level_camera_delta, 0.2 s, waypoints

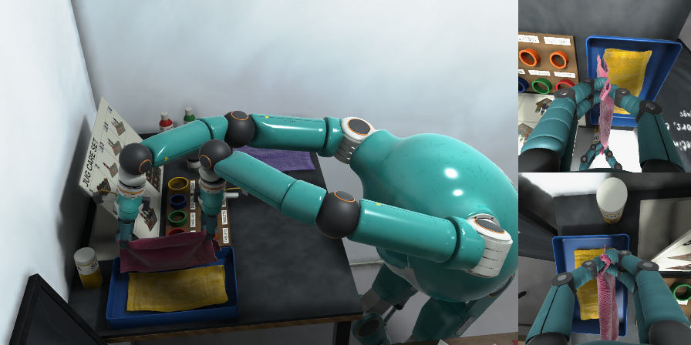R -351 962 978, -26 96 -11, -12 8 99, 0, tips 0 -8 146, 12 9 147, -12 8 146. L -147 962 1005, -14 99 1, 11 3 -99, 0, tips 0 11 145, 12 -4 146, -12 -5 146. Base. Camera 1110, -2 61 79, 100 3 0

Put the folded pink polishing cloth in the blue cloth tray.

R498508504501500499500t500517492i500487494m500487495 L501508502501500501500t500486493i500509496m500511495
